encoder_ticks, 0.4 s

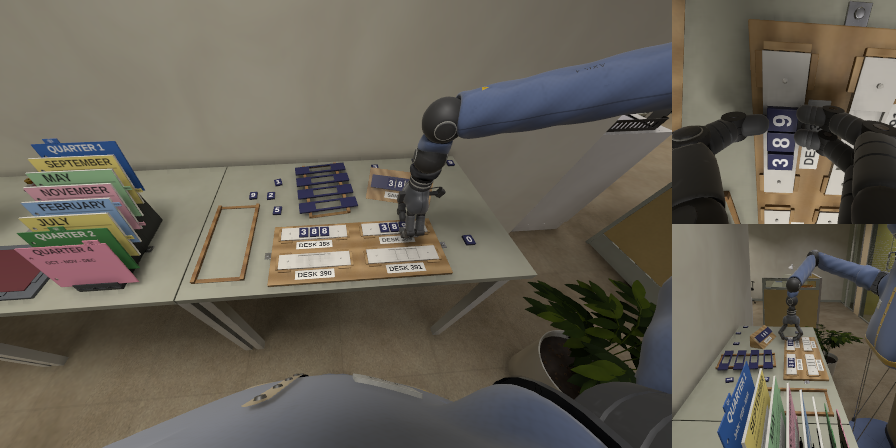R joints 112 44 -122 125 -68 4 -17, 615 -226 26, 0 1 -100, -100 -8 0, 29, tips 0 -28 159, 15 23 160, -15 23 160. Torso joints 575. Base. Head 1 50. Camera 133 -5 606, 64 1 -76, 1 -100 0
3323,2545,664,3472,1278,2093,1859,29,0,-28,159,15,23,160,-15,23,160,575,0,0,2048,2055,2613

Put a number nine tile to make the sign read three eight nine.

3337,2543,661,3474,1278,2102,1862,36,0,-32,159,15,27,161,-15,27,160,575,0,0,2048,2055,2612
